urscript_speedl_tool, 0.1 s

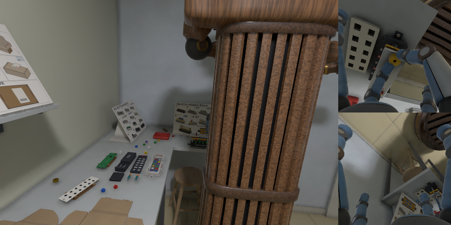R 751 266 1224, 0 100 0, -100 0 9, 195, tips 0 -110 179, 109 0 179, 0 109 179, -109 0 179. L 356 452 1296, 0 100 0, 88 0 -48, 17, tips 0 18 177, 116 0 177, -3 -18 178, -126 0 173. Base. Camera 553, 1 23 97, 100 -4 0

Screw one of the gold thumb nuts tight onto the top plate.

speedl(in_tool([0.000, 0.000, 0.000, 0.00, 0.00, 0.00]), a=5) # right
rq_move(0) # right
set_thumb([0.000, 0.000, 0.000]) # right
set_index([0.000, 0.000, 0.000]) # right
set_middle([0.000, 0.000, 0.000]) # right
set_ring([0.000, 0.000, 0.000]) # right
speedl(in_tool([0.003, -0.007, -0.001, -0.02, 0.08, 0.33]), a=5) # left
rq_move(252) # left
set_thumb([0.000, -0.001, 0.010]) # left
set_index([0.000, 0.000, 0.000]) # left
set_middle([0.000, 0.000, 0.000]) # left
set_ring([0.000, 0.000, 0.000]) # left
set_base([0.000, 0.000, 0.00])
